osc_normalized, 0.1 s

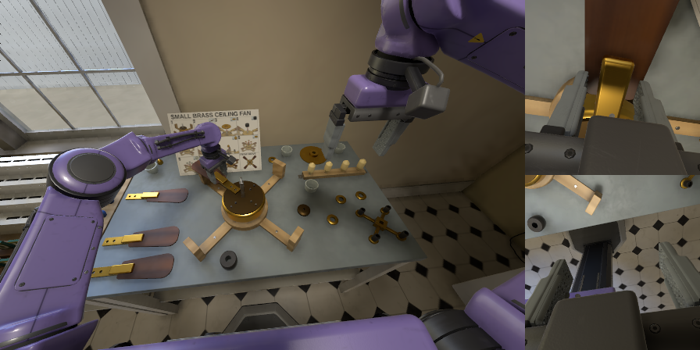R 372 -203 460, 0 0 -100, 0 -100 0, 94. L 633 135 119, 0 0 -100, 72 -70 0, 51. Base. Camera 129 -7 675, 66 -6 -75, -9 -100 0

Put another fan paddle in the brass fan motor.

[0.000, 0.000, 0.000, 0.000, 0.000, 0.000, -1.00, -0.007, 0.012, 0.046, 0.001, 0.000, 0.013, -0.08, 0.000, 0.000, 0.000]
